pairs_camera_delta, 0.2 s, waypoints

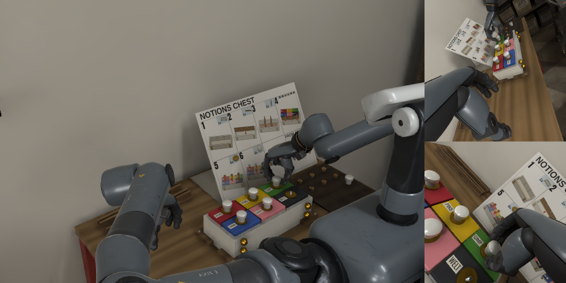R 194 109 1444, 1 86 50, -81 -29 52, 29, tips 17 24 123, 26 69 125, 6 70 125, -13 40 65. L -110 206 1095, 0 86 51, -43 45 -78, 66, tips 17 -6 124, 27 -88 125, 6 -88 125, -13 -40 67. Base. Camera 936, 0 -87 -50

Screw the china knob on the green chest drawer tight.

R: position x=+0 y=-1 z=+2 rotation rx=-0.3 ry=-14.0 rz=-8.2 grip=+1 thumb thumb_x=+0 thumb_y=+1 thumb_z=+0 index index_x=+0 index_y=+0 index_z=+0 middle middle_x=+0 middle_y=+0 middle_z=+0 ring ring_x=+0 ring_y=+0 ring_z=+1 | L: position x=-1 y=+1 z=+0 grip=+1 thumb thumb_x=+0 thumb_y=+0 thumb_z=+0 index index_x=+1 index_y=-1 index_z=+0 ring ring_x=+0 ring_y=+0 ring_z=+0 | base forward=+0 left=+0 turn_left=+0.0
